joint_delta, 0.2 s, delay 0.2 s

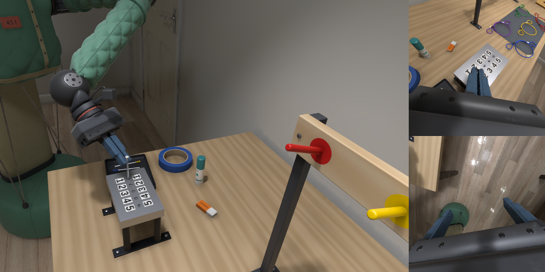R joints -11 113 12 111 111 -82 24, 626 -573 320, 0 0 -100, 0 -100 0, 110. L joints 102 -4 -115 76 -127 64 -83, 930 -279 166, 77 -1 -64, -2 -100 0, 2. Torso joints 595. Camera 1335 -668 583, -39 76 -53, 86 50 9

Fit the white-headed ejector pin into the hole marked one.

R499500500500500500500500 L493497496496498498501498
